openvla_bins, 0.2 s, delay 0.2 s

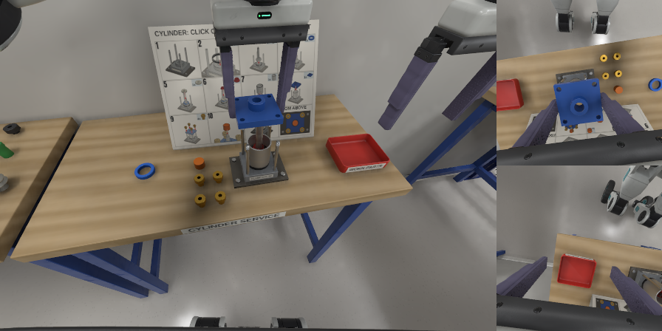R 316 -90 370, 0 64 77, -98 15 -13, 128. L 16 -112 389, 0 64 77, -98 14 -12, 84. Base. Head 0 50. Camera 423, 0 -64 -77

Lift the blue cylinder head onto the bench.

128 128 128 128 128 128 255 99 147 129 128 128 128 146 128 128 128 128 128
